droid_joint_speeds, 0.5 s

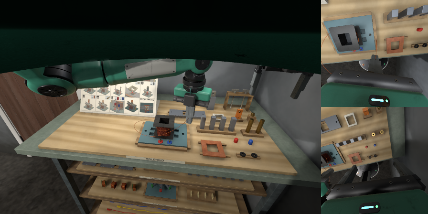R joints 21 29 -20 108 37 -115 29, 523 -287 254, 0 0 -100, 0 -100 0, 110. L joints 39 11 -70 91 40 -95 56, 474 -37 148, 0 0 -100, -22 -98 0, 0. Torso joints 944. Base. Camera 37 -23 448, 85 18 -50, 20 -98 0

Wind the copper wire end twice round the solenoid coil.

[0.00, 0.00, 0.00, 0.00, 0.00, 0.00, 0.00, 0.00, -0.01, -0.27, 0.35, -0.79, -0.21, 0.27, 0.82, 1.00, 0.001, 0.000, 0.000, 0.000]
